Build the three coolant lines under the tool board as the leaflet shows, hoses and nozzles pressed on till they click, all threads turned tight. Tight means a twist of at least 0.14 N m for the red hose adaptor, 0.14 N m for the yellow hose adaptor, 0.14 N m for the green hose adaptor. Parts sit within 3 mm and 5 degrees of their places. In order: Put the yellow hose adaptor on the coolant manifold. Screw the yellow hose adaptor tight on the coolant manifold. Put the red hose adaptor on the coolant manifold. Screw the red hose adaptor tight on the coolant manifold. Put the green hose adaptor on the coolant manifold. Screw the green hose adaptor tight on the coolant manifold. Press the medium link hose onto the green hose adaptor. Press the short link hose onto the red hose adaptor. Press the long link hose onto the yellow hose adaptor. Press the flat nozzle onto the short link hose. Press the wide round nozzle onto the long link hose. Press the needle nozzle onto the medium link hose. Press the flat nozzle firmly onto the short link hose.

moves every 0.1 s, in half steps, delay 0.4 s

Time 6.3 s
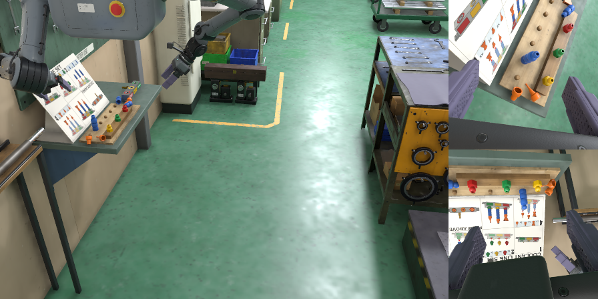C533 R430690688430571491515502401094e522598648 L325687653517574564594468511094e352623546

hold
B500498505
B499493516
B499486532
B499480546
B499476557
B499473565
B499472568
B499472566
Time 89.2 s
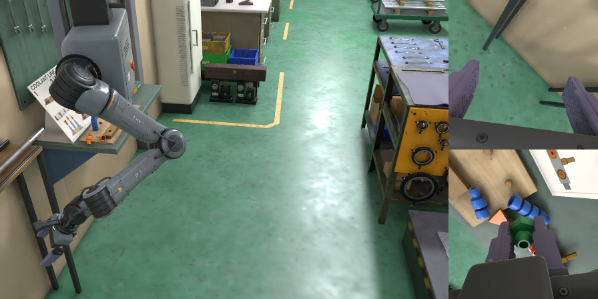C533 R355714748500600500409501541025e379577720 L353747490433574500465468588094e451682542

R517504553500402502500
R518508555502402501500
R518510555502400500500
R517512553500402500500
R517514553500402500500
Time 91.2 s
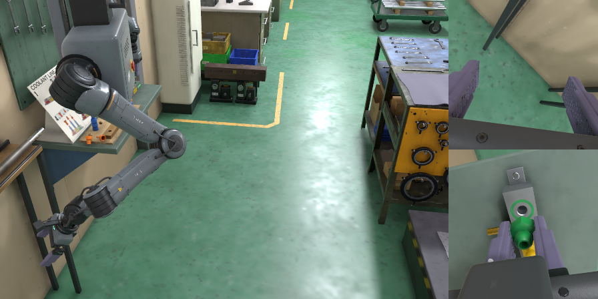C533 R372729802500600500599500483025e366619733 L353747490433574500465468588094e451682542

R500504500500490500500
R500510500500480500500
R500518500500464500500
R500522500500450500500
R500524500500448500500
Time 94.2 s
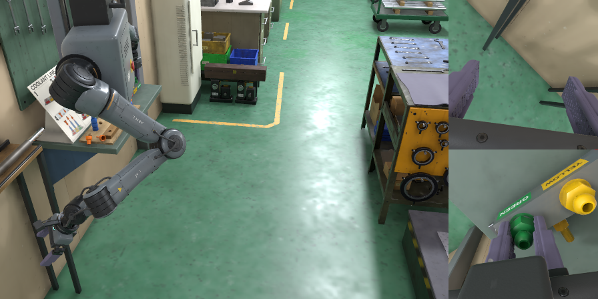C533 R371739803500600500437500423025e370627734 L353747490433574500465468588094e451682542

R501502498500610500500
R501502498500610500500
R500502498500610500500
R500502498500610500500
R500502498500610500500
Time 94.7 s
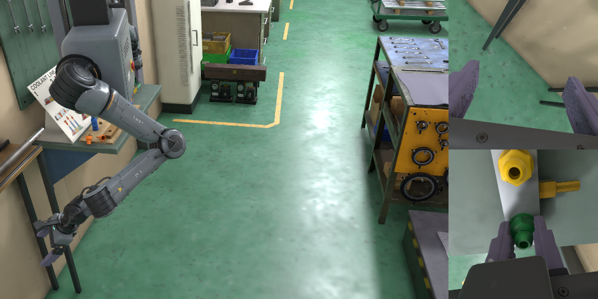C533 R372739803500600500402500519025e370626734 L353747490433574500465468588094e451682542

R500502498500610500500
R500502498500610500500
R500502498500612500500
R500502498500612502500e496504501
R500502498500610502500
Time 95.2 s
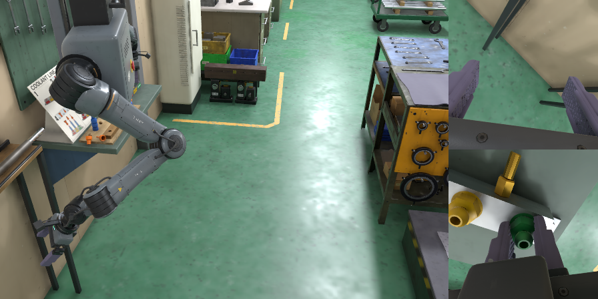C533 R372739803500600500469500595025e371625734 L353747490433574500465468588094e451682542

R500502500500602500500
R500502500500562500500
R500502500500520500500
hold
R500502500500500500500
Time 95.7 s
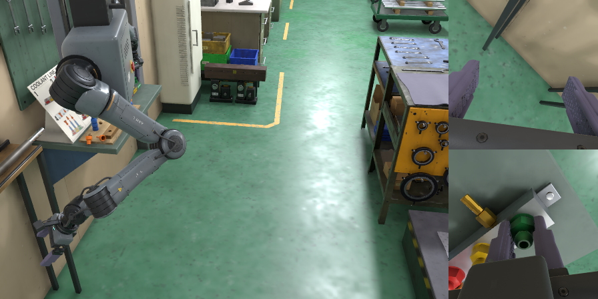C533 R372739802500600500568500573025e370625734 L353747490433574500465468588094e451682542

hold
R500502500500500500511
hold
hold
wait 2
R500498500500498500500
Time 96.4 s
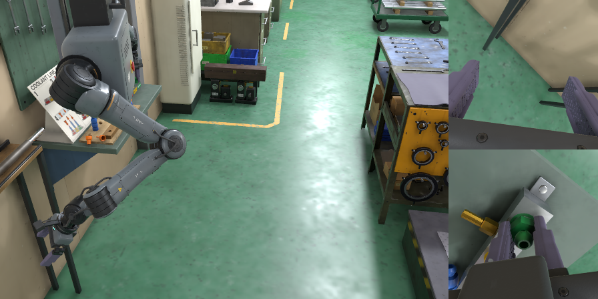C533 R372739802500600500581500559025e371625734 L353747490433574500465468588094e451682542

R500498500500490500500
R500500502500452500500
R500500500500410500500
R500500500500390500500
R500498500500386500500
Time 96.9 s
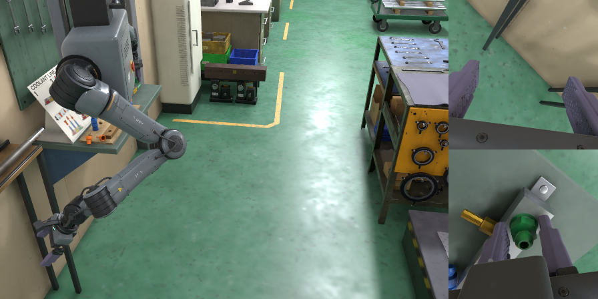C533 R372739802500600500580500560036e371626734 L353747490433574500465468588094e451682542

R500500500500388500500
R500500502500388500500
R500500500500388500500
R500500500500388500500
R500500500500388500500
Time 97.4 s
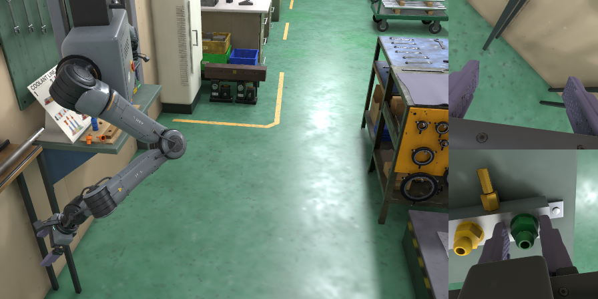C533 R372739802500600500491500600036e370626734 L353747490433574500465468588094e451682542

R500500500500386500500
R500500500500388500500
R500500500500388500500
R500500500500388500500
R500500500500388500500
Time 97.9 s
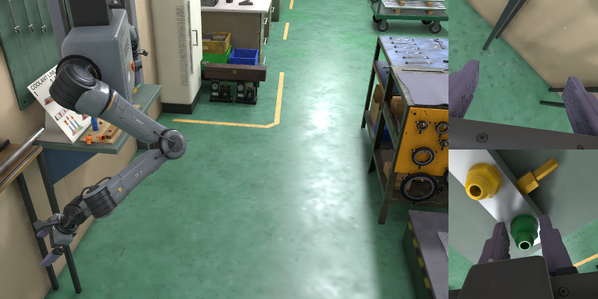C533 R372739802500600500412500548036e370627734 L353747490433574500465468588094e451682542

R500500500500386500500
R500500500500386500500
R500500500498388500500
R500500500498388500500
R500500500500388500500
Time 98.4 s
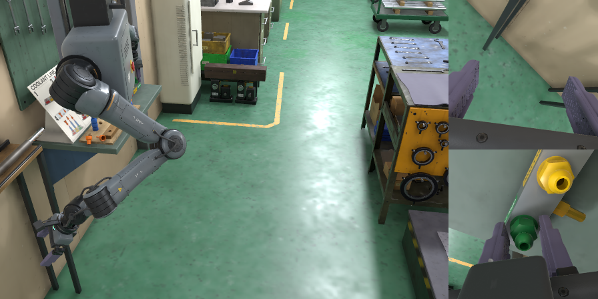C533 R372739802500600500417500444036e369627734 L353747490433574500465468588094e451682542

R500500500500388502500
R498500500500388502500
R500500500500388500500
R500500500500388500500
R500500500500396500486
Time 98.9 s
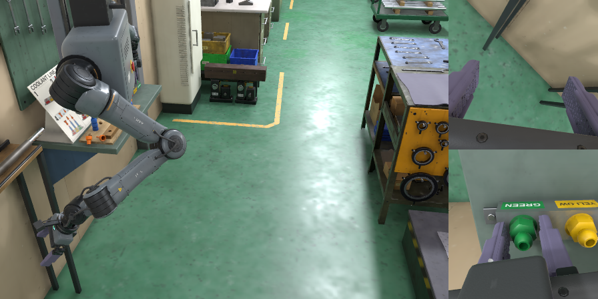C533 R372739802500600500511500401036e369627734 L353747490433574500465468588094e451682542

R502500500500436500500
R500500500500478500500
hold
hold
hold
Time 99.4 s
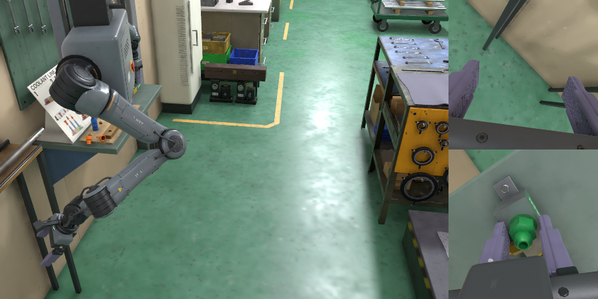C533 R372739802500600500590500457036e369628734 L353747490433574500465468588094e451682542

R502500500500508498500
R502500500500550498500
R500500500500594500500
R500500500500612500500
R502500500500614500500
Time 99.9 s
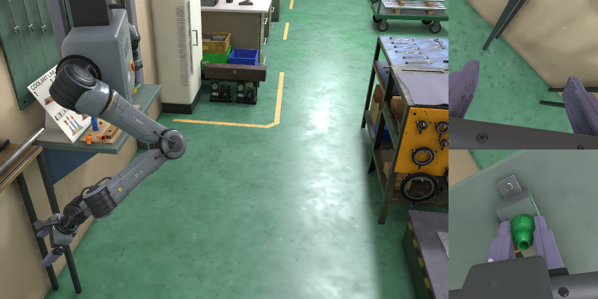C533 R372739802500600500591500460025e369628734 L353747490433574500465468588094e451682542

R502500500500614500500
R502500500500616500500
R502500500500616500500
R502500500500616500500
R501500498500614500500
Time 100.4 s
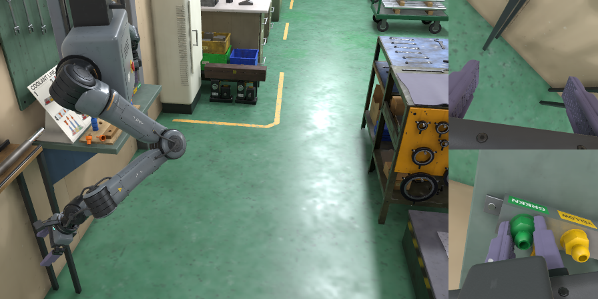C533 R372739803500600500523500403025e369628734 L353747490433574500465468588094e451682542

R501500498500614500500
R501500498500616500500
R501500498500616500500
R501500498498616500500
R501500498498616500500
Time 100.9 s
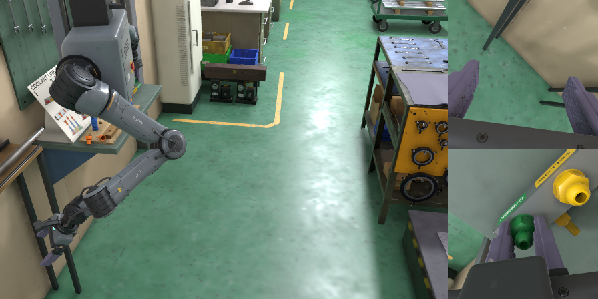C533 R372739803500600500423500437025e369627734 L353747490433574500465468588094e451682542

R501500498500616500500
R500500498500614498500
R500500498498614500500
R500500498500614500500
R500500498500616500500
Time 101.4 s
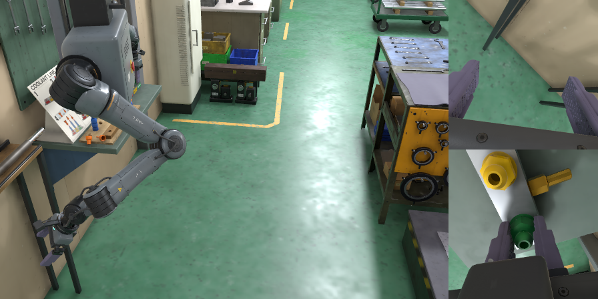C533 R372739803500600500409500542025e370627734 L353747490433574500465468588094e451682542

R500500498498608500500
R500500498498566500500
R500500498500522500500
hold
hold
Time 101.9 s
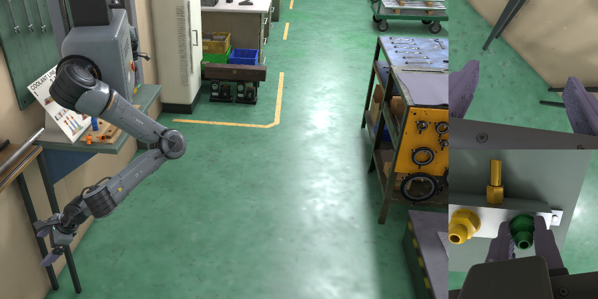C533 R372739803500600500497500600025e370626734 L353747490433574500465468588094e451682542

R500500498500498500511
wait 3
R500500500
R500500502500500500500
R500500502500492500500
R500500500500454500500
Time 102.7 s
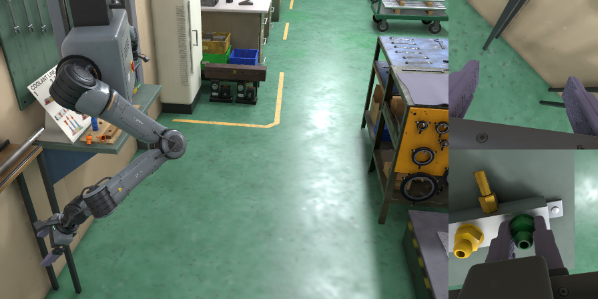C533 R372739802500600500516500599031e370626734 L353747490433574500465468588094e451682542

R500500500500414500500
R500500500500396500500
R500500500500392500500
R500500500500392500500
R500500500500392500500
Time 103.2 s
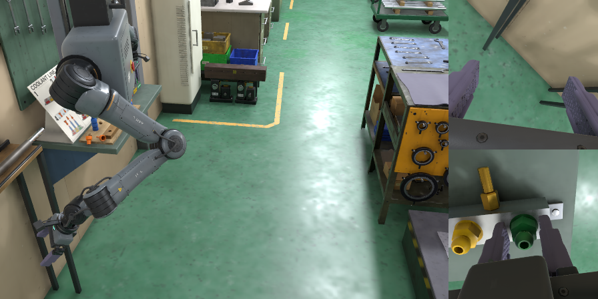C533 R372739802500600500491500600036e370626734 L353747490433574500465468588094e451682542

R500500500500392500500
R500500500500392500500
R500500500500392500500
R500500500500392500500
R500500500500392500500
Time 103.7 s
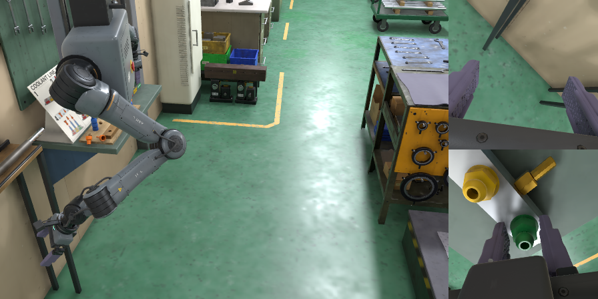C533 R372739802500600500415500552036e370627734 L353747490433574500465468588094e451682542

R500500500500392500500
R500500500500392500500
R500500500500392500500
R500500500498392500500
R500500500498392500500
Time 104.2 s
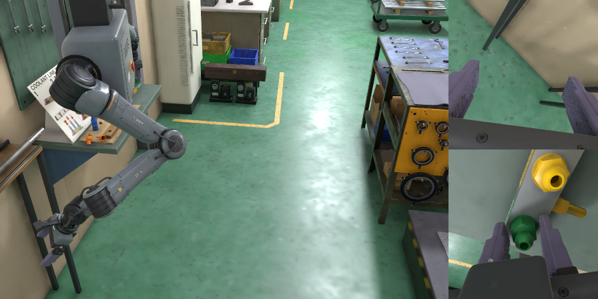C533 R372739802500600500412500452036e369627734 L353747490433574500465468588094e451682542

R500500500500392500500
R500500500500392500500
R500500500500392500500
R500500500500400500486
R500500500500438500500
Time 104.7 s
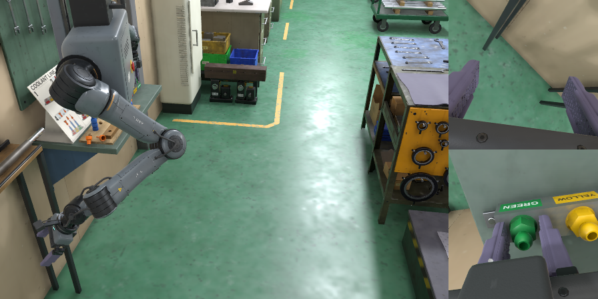C533 R372739802500600500498500400036e369628734 L353747490433574500465468588094e451682542

hold
hold
hold
hold
R502500500500508500500
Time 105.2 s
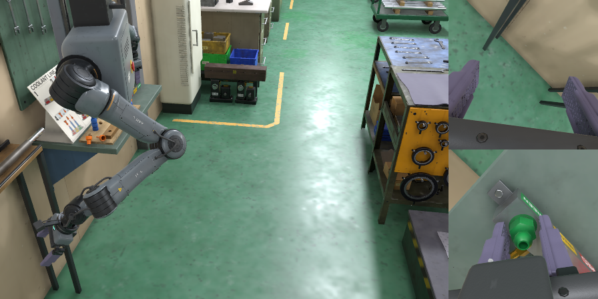C533 R372739802500600500577500437036e369628734 L353747490433574500465468588094e451682542

R500500500500546500500
R500500500500588500500
R500500500500608500500
R502500500500610500500
R502500500500608500500
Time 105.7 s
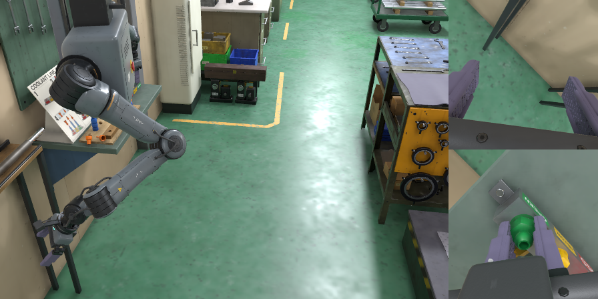C533 R372739803500600500576500435025e369628734 L353747490433574500465468588094e451682542

R502500500500610500500
R502500500500610500500
R501500498500610500500
R501500498500610500500
R501500498500610500500
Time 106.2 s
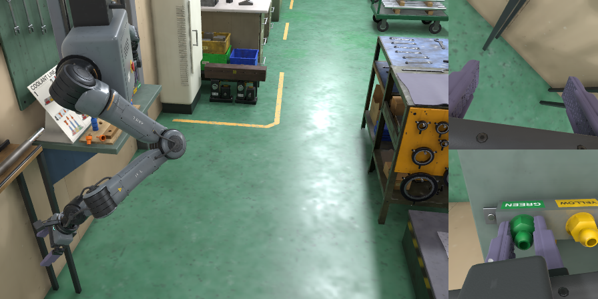C533 R372739803500600500489500401025e369628734 L353747490433574500465468588094e451682542

R501500498500608500500
R501500498500610500500
R501500498500610500500
R501500498500610500500
R501500498498610500500
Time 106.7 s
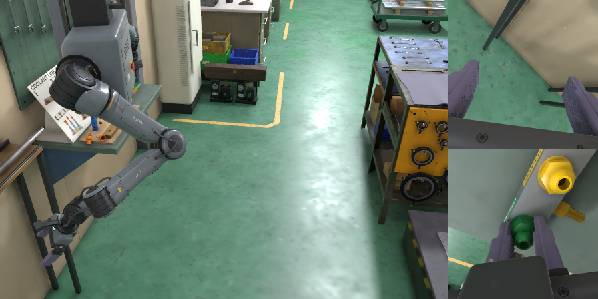C533 R372739803500600500408500462025e369627734 L353747490433574500465468588094e451682542

R500500498498608500500
R500500498500610500500
R500500498500610500500
R500500498498610500500
R500500498498610500500
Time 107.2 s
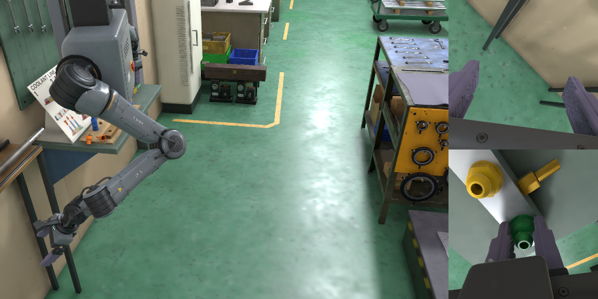C533 R372739803500600500422500562025e370627734 L353747490433574500465468588094e451682542

R500500498500610500500
R500500498500610500500
R500500498498608500500
R500500500498602500500
R500500500500562500500
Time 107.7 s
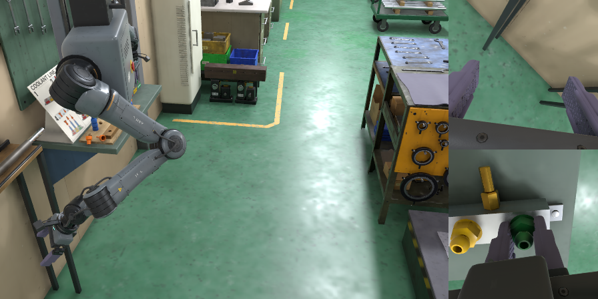C533 R372739803500600500527500596025e370626734 L353747490433574500465468588094e451682542

R500500500500520500500
hold
hold
R500500500500500500511
hold
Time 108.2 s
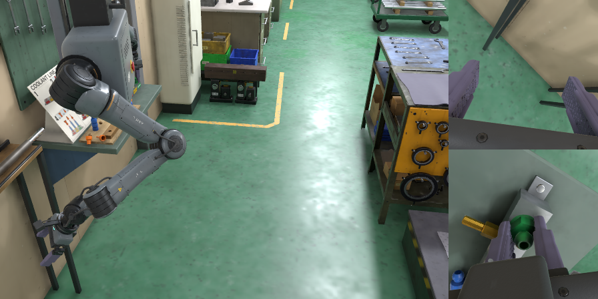C533 R372740803500600500587500549025e371626734 L353747490433574500465468588094e451682542

hold
hold
R500500500500492500500
R500500500500454500500
R500500500500412500500
R500500500500396500500
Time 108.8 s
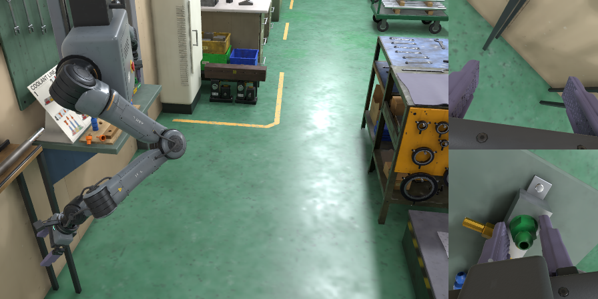C533 R372740803500600500588500547036e371626734 L353747490433574500465468588094e451682542

R500500500500394500500
R500500500500392500500
R500500500500392500500
R500500500500392500500
R500500500500392500500
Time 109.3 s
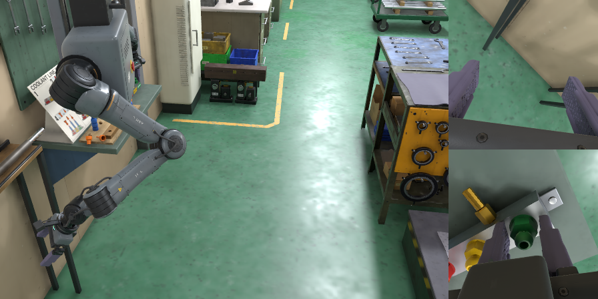C533 R372740803500600500540500592036e371626734 L353747490433574500465468588094e451682542

R500500498500392500500
R500500498500392500500
R500500500500392500500
R500500502500392500500
R500500500500392500500
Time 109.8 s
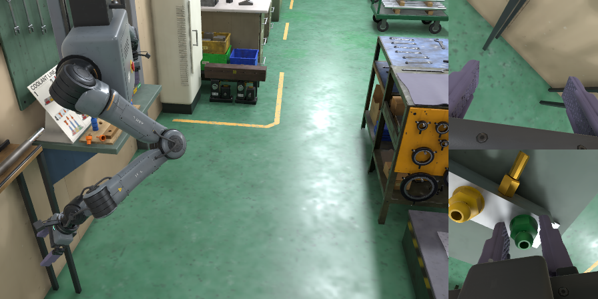C533 R372739803500600500441500581036e370627734 L353747490433574500465468588094e451682542

R500500500500392500500
R500500500500392500500
R500500500500392500500
R500500500500392500500
R500500500500392500500
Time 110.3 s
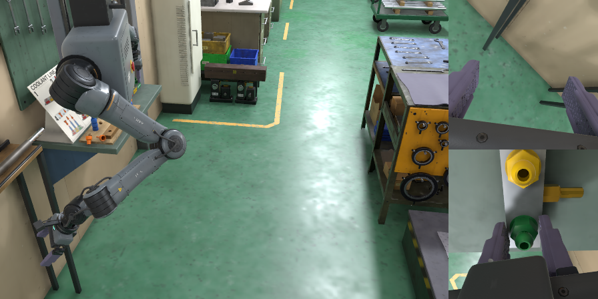C533 R372739802500600500401500489036e369627734 L353747490433574500465468588094e451682542

R500500500500392500500
R500500500498400500486
R500500500498440500500
R500500500500480500500
hold
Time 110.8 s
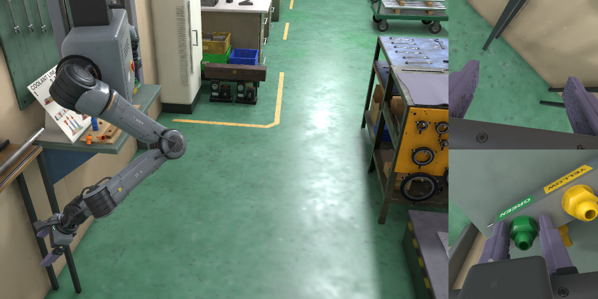C533 R372739802500600500460500408036e369627734 L353747490433574500465468588094e451682542

hold
hold
R500500498500508500500
R500500498500548500500
R500500498500590500500
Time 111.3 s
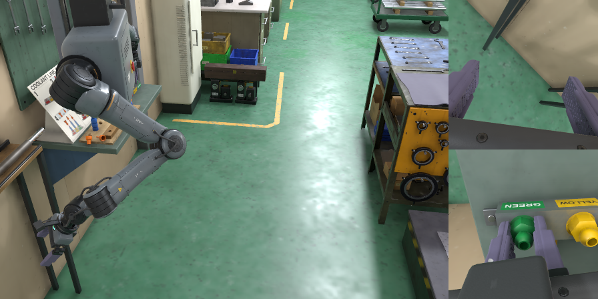C533 R372739803500600500497500400025e369628734 L353747490433574500465468588094e451682542

R500500500500608500500
R500500500500612500500
R500500500500612500500
R500500500500610500500
R500500500500610500500
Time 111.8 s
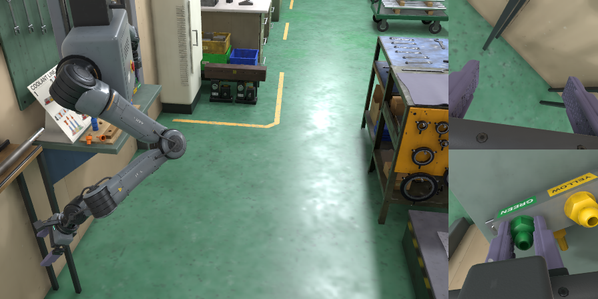C533 R372740802500600500452500412025e369628734 L353747490433574500465468588094e451682542

R500500500500612500500
R500500500500612500500
R500500500500612500500
R500500500500610498500
R502500500500610498500
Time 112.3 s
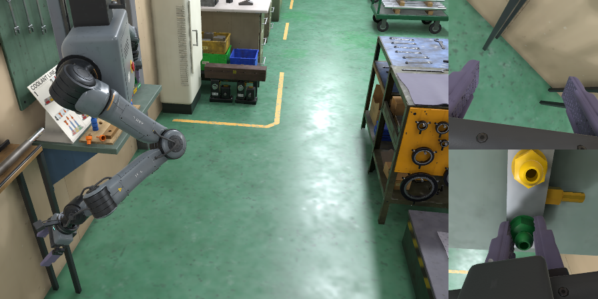C533 R372740802500600500400500500025e370627734 L353747490433574500465468588094e451682542

R502500500500612500500
R502500500500610500500
R502500500500610500500
R502500500500604500500
R502500500500564500500
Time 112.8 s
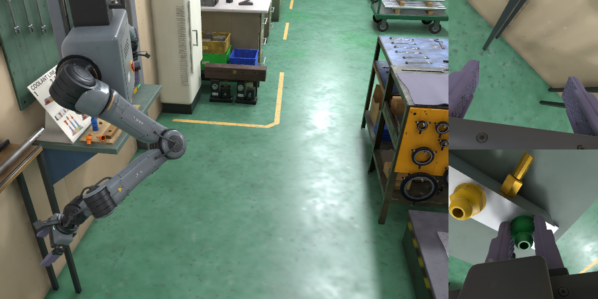C533 R371740802500600500453500588025e370627734 L353747490433574500465468588094e451682542

R501500498500522500500
R500500498
hold
R500500500500502500514
hold
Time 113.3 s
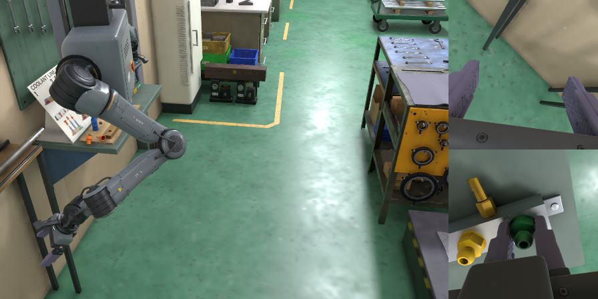C533 R372740803500600500531500595027e371626734 L353747490433574500465468588094e451682542

hold
hold
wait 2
R500498500
R500492500
R500482498
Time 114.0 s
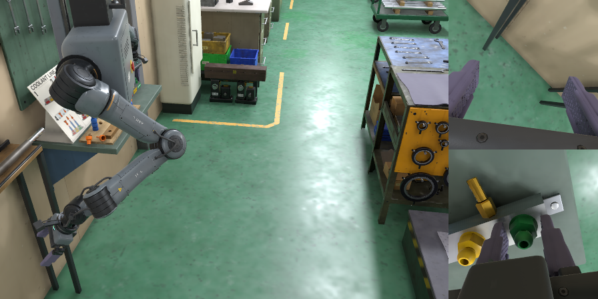C533 R372740802500600500532500595041e371626734 L353747490433574500465468588094e451682542

R501468494498500500500
R503458485499498502500
R506452466498494507500
R509452442497492511500e489426490
R509462418494488516500
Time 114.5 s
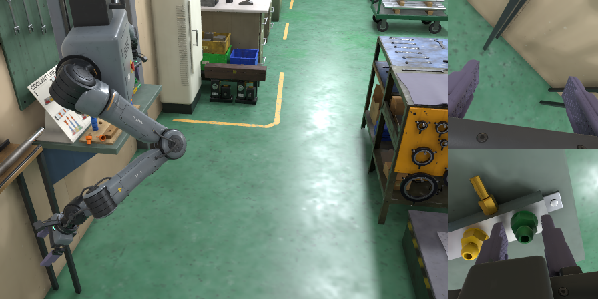C533 R372737802500600500532500595041e370624734 L353747490433574500465468588094e451682542

R508474397492484518500
R505482386493482522500
R504486382494482524500
R498490381494482524500
R493492380496480524500
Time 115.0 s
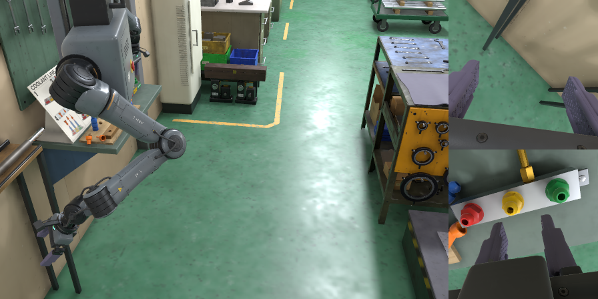C533 R374725787490599497524506597041e368606732 L353747490433574500465468588094e451682542

R490496381496480526500
R488500382496482526500e500502502
R481502381496482526500
R478504384498482525500
R472508385500484527500
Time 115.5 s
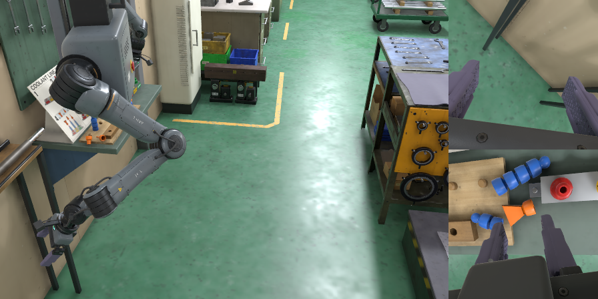C533 R373721754470595489504513599041e369593728 L353747490433574500465468588094e451682542

R468512386500484527500
R467514389500484525500
R461516390500484527500
R457520393502486526500
R456522395502486524500
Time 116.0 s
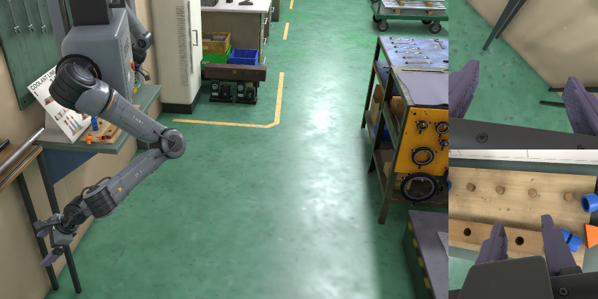C533 R367723721450584482485512598041e370596729 L353747490433574500465468588094e451682542

R459520409501488522500
R464518427503492520500
R473514449503494514500
R482508469502496508500
R491504488
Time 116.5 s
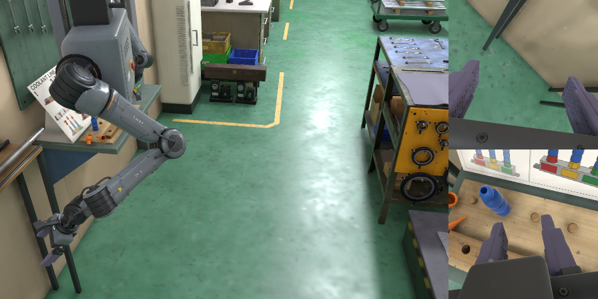C533 R356728692434571475469505595041e372614734 L353747490433574500465468588094e451682542

R497502497
hold
hold
R498508499
R493518496
